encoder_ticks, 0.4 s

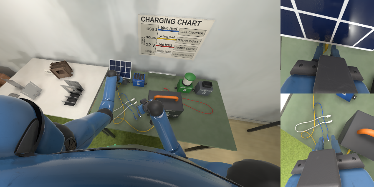R joints -41 -1 131 0 -98 -1, 396 56 203, 40 35 -85, 66 -75 1, 28. L joints 10 24 72 4 -72 -10, 670 302 60, 42 0 -91, 0 -100 0, 28. Torso joints 770. Base. Camera 99 12 829, 53 9 -84, 17 -99 0
1585,2034,3537,2048,938,2041,28,2160,2326,2863,2097,1234,1932,28,770,0,0,2048

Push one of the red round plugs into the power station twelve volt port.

1585,2034,3537,2048,938,2041,28,2167,2255,3037,2094,1167,1942,28,770,0,0,2048
